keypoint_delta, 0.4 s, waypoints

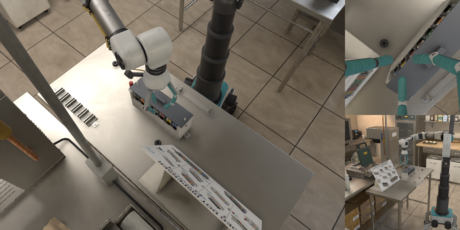R -41 805 478, -1 100 -2, 54 2 84, 37, tips 0 -24 199, 22 12 200, -22 12 200. Base. Camera 998, 1 88 48, 100 -1 0

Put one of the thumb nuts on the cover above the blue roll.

R490580437505501498495499514t500500500i500500500m500500500 B500500500
